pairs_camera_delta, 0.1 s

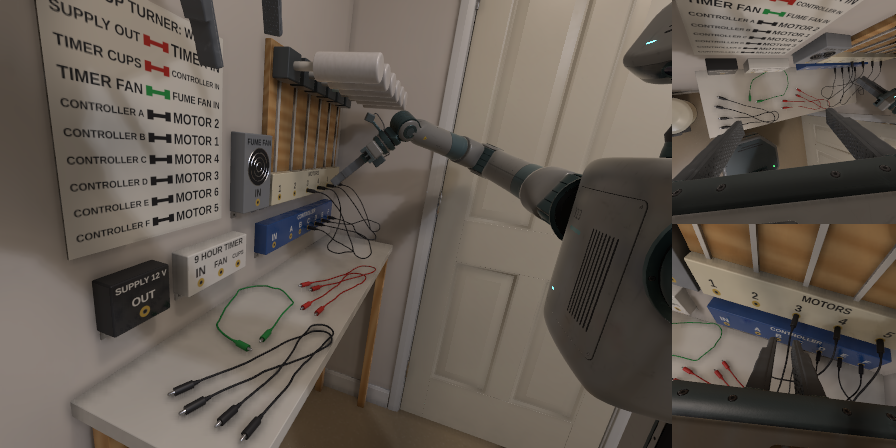R 2 -137 961, -77 57 28, 17 -24 96, 23. L -110 -225 369, -9 69 72, 34 -66 67, 128. Base. Camera 403, 10 -96 -25

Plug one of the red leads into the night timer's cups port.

R: position x=+47 y=+47 z=-31 rotation rx=+1.1 ry=-13.8 rz=-4.3 grip=+3 | L: position x=+0 y=+0 z=+1 | base forward=+0 left=+0 turn_left=+0.0
